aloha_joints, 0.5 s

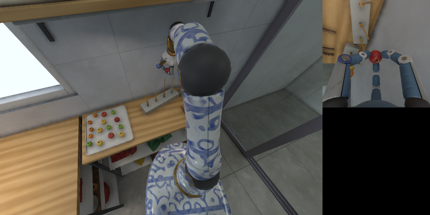R joints -26 19 -29 90 16 53 -17, 603 44 257, 36 7 -93, 92 15 36, 28, tips 0 -23 146, 19 10 146, -18 10 146. Torso joints 484. Base. Camera 12 143 698, 58 -6 -81, -10 -99 0
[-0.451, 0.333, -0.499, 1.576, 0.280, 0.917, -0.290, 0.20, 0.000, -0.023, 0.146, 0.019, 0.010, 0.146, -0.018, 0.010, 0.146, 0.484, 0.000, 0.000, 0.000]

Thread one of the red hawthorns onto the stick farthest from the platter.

[-0.347, 0.349, -0.496, 1.550, 0.320, 0.941, -0.412, 0.09, 0.000, -0.016, 0.143, 0.009, 0.005, 0.141, -0.009, 0.006, 0.142, 0.484, 0.000, 0.000, 0.000]
